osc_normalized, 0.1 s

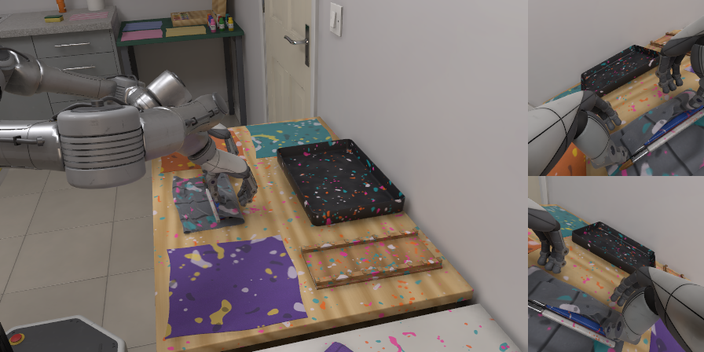R 625 -83 852, -7 15 -99, 100 0 -7, 39, tips 14 23 134, 25 78 135, 6 78 135, -12 79 131. L 613 67 856, -7 -16 -98, -100 0 7, 39, tips 14 -23 134, 25 -78 135, 7 -78 135, -11 -79 131. Base. Camera 524 -1008 1427, 17 85 -49, 97 -22 -4

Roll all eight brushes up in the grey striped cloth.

[-0.007, 0.002, -0.020, 0.000, 0.023, 0.000, 0.24, 0.000, 0.000, 0.000, 0.000, 0.000, 0.000, 0.000, 0.000, 0.000, 0.000, 0.000, 0.000, -0.002, 0.000, -0.015, -0.001, 0.023, 0.000, 0.24, 0.000, 0.000, 0.000, 0.000, 0.000, 0.000, 0.000, 0.000, 0.000, 0.000, 0.000, 0.000, 0.000, 0.000, 0.000]
